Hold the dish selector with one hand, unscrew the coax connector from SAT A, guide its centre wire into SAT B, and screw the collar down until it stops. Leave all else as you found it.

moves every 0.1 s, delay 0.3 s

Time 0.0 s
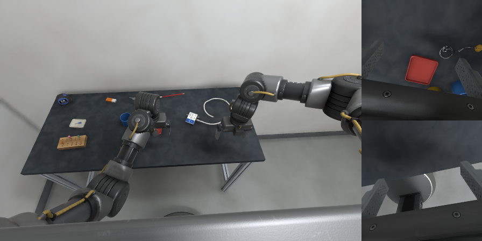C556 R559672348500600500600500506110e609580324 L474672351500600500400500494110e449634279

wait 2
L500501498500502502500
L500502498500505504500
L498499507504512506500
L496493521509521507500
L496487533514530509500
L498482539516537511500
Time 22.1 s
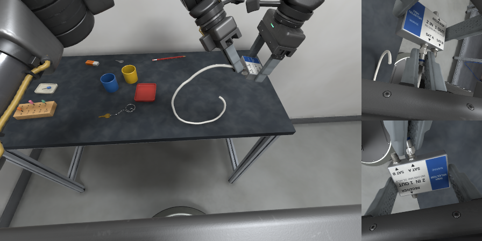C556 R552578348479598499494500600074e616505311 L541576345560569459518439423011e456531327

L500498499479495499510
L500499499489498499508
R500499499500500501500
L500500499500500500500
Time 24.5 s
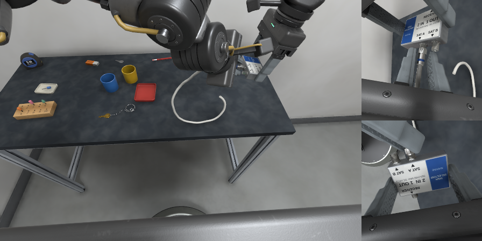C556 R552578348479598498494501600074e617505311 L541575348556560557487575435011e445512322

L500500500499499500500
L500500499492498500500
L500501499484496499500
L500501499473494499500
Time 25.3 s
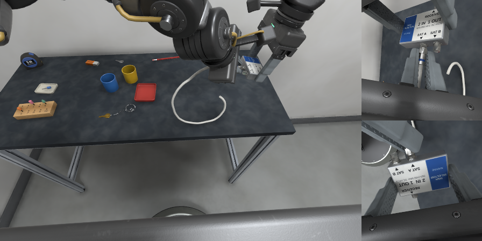C556 R553579348479598498494500600074e617505311 L541576347554570547491560420011e445513323

L500501496446488497500
L501500496446488497500
L501499496446487497500
L501498496446488497500
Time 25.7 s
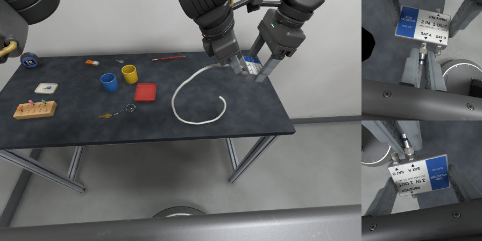C556 R552578348479598499495500600074e617505311 L541576346554584494508487401011e447523326

L502498497446488498500
L502497497446488498500e525536500
L502497498448489498500
L501497498452490497500e494549505
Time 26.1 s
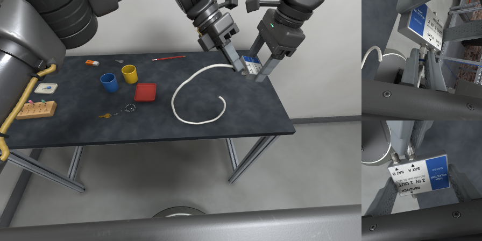C556 R552579348479598499494500600074e616505311 L541576345562563453519430432011e455531327

L500497499457491497500
L500498499466493498500e486542502
L500498499476495499500
L500499499488497499500
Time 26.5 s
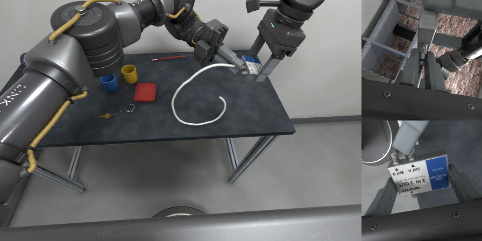C556 R553579348479598498495501600074e616505311 L542574345573517433522402499011e461548328

hold
hold
L500500499500500500500
hold
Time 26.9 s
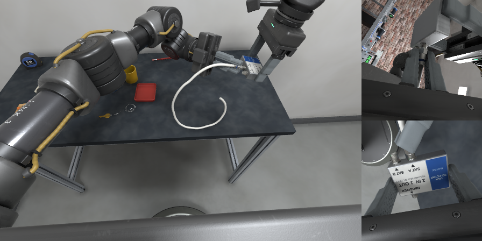C556 R552578348479598498494501600074e617505311 L542574345578491438518408536011e457561328

hold
hold
hold
hold
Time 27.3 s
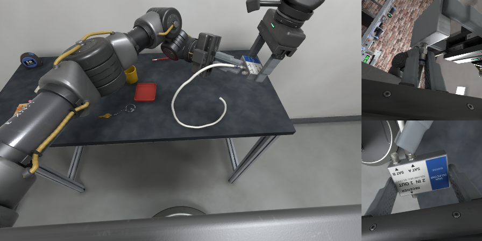C556 R552578348479598498494501600074e617505311 L542574345578491438518408536011e457561328

hold
L500500499500501500510
L500500499500501500508
hold
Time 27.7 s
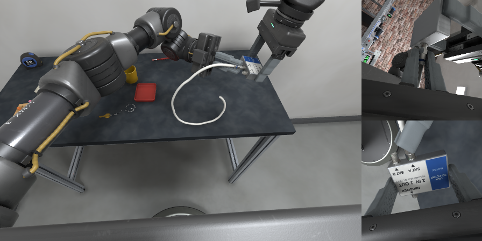C556 R552579348479598498494501600074e617505311 L542574345578491438518408536011e457561328

L500500500
L500500500502500500500
L500500500509502501500
L500501499519504503500
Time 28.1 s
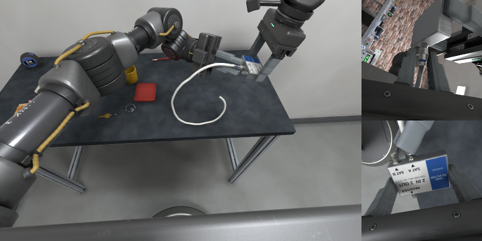C556 R552578348479598498494500600074e617505311 L542574345578491438519408536019e458560328

L500501499532507504500
L500502499543510503500
L500502500552512503500
L499503500557514503500
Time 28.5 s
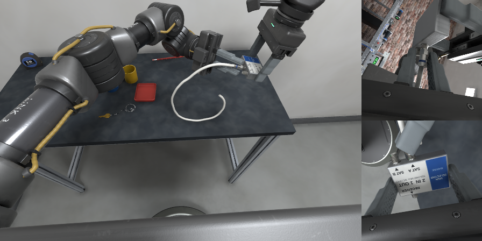C556 R552578348479598498494501600074e617505311 L542574344575504434522404519019e457552329

L497503501560514504500
L495502503561514504500e478447491
L495501504562514504500e476451489
L496500504562515504500e478453486
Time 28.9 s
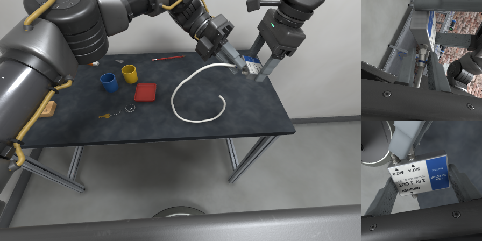C556 R552578348479598498494501600074e617505311 L542575344565547440523413457019e456535328

L498500504561515504500
L500500503561515504500
L502499503561515503500
L503498503559514503500
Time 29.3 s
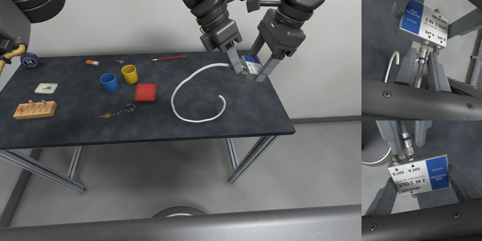C556 R553579348479598498494501600074e617505311 L541576346553583486511477403019e447515324

L503498503554513502500
L503498502548511502500
L501498502537508502500e521501497
L500498501526506501482
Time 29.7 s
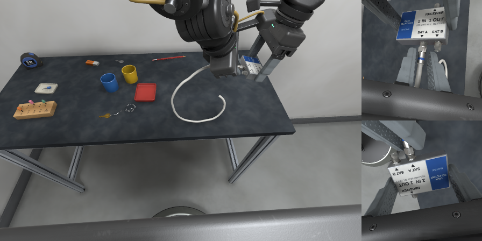C556 R552578348479598498494501600074e617505311 L541576348553569549488564424019e449502317

L500498501514503500500
hold
hold
L500501500498499500500
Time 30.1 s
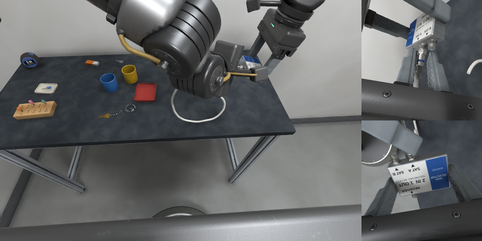C556 R552578348479598498494501600074e617505311 L541575348559542569480590462013e454503316

L500501500491498500500
L500501499481495499500
L499502499468492498500e484494499
L499503499458490497500
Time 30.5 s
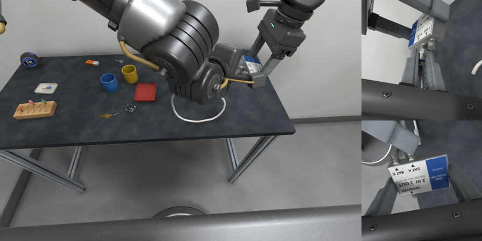C556 R553579348479598498494501600074e617505311 L541575348559541570480591463011e454502316

L499503498449488497500
L499503497443486497500
L500502497440485496500
L501501496439485496500
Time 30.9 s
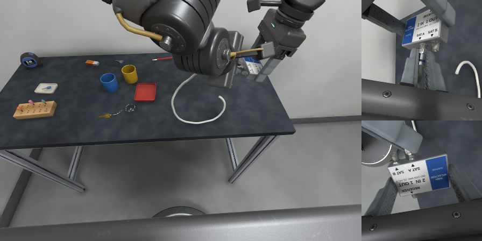C556 R553578348478598499495500600074e617506311 L541575348554564554487570430011e449501316

L501500496439485496500
L501499495439485497500
L502499496439484497500
L502498496439484497500
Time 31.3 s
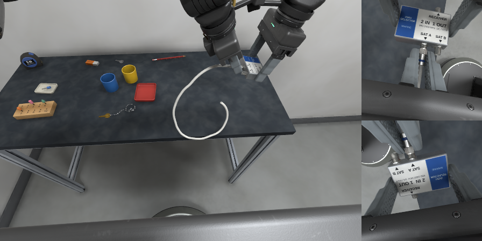C556 R552578348479598499495500600074e617505311 L541576346553585493508486401011e447516324

L502497497439485497500
L502496498441486497500
L502496498446487497500
L501497498453489498500
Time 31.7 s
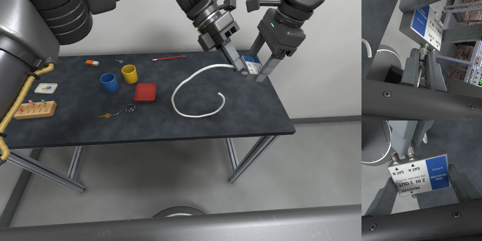C556 R552578348479598499494500600074e616505311 L541575345564553444523417448011e456536328

L500498499464492498500
L500499499475494498510
L501499499487497499508
hold
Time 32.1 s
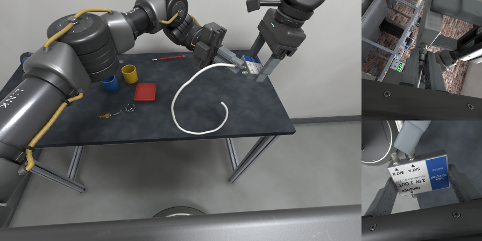C556 R553578348479598498494501600074e617505311 L542574345576504435522404519011e457556329

hold
L500501499502500500500
L500501499509502501500
L499501500519505501500
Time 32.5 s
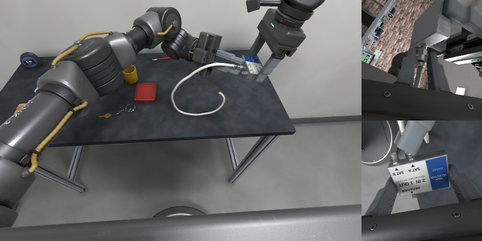C556 R552578348479598498494501600074e617505311 L542574345578493438520409536019e456561328

L500501499532508502500
L500502499543510503500
L500502499552512503500
L498503501557514503500
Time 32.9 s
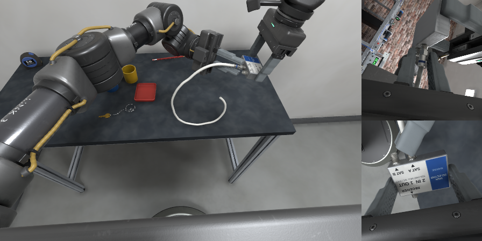C556 R552578348479598498494501600074e617505311 L542574345575504434522404519019e457552329

L497503502560515504500
L496502503561514504500e479445490
L496501503562514504500
L496500503562515503500
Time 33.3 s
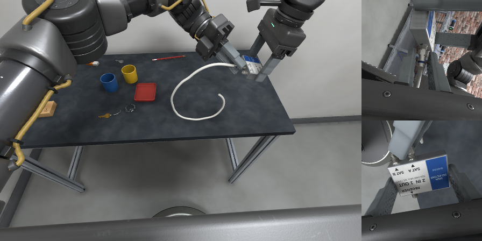C556 R552578348479598498494501600074e617505311 L542575344565547440523413457019e455535328

L498500504561515504500
L499500503562515504500
L502499504561514503500
L503498503559514503500
